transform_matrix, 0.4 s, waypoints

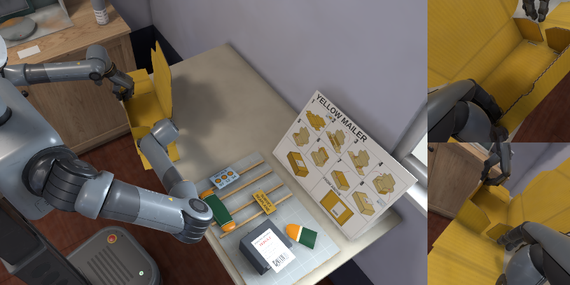R 462 -22 907, 2 1 -100, 57 82 2, 96, tips 17 -12 122, 29 104 124, 6 106 125, -18 106 121. L 484 273 901, -21 15 -97, -81 52 25, 0, tips 17 -38 122, 24 -52 122, 6 -51 122, -13 -48 119. Base. Camera 21 -731 2019, 41 42 -81, 71 -70 0
right matrix: -0.818 0.575 0.019 0.462 0.575 0.818 0.006 -0.022 -0.012 0.016 -1.000 0.907; gripper: 0.096; thumb: 0.017 -0.012 0.122; index: 0.029 0.104 0.124; middle: 0.006 0.106 0.125; ring: -0.018 0.106 0.121
left matrix: -0.545 -0.812 -0.208 0.484 -0.838 0.525 0.148 0.273 -0.012 0.255 -0.967 0.901; gripper: 0.000; thumb: 0.017 -0.038 0.122; index: 0.024 -0.052 0.122; middle: 0.006 -0.051 0.122; ring: -0.013 -0.048 0.119
base: 0.000 0.000 0.000

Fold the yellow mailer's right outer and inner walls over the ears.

right matrix: -0.802 0.572 0.173 0.378 0.598 0.773 0.213 -0.065 -0.012 0.275 -0.961 0.889; gripper: 0.066; thumb: 0.017 0.007 0.124; index: 0.027 0.086 0.125; middle: 0.006 0.085 0.125; ring: -0.016 0.085 0.121
left matrix: -0.545 -0.818 -0.184 0.483 -0.838 0.528 0.137 0.275 -0.015 0.228 -0.973 0.891; thumb: 0.021 -0.067 0.108; index: 0.023 -0.040 0.117; middle: 0.006 -0.046 0.120
base: 0.000 0.000 -0.001
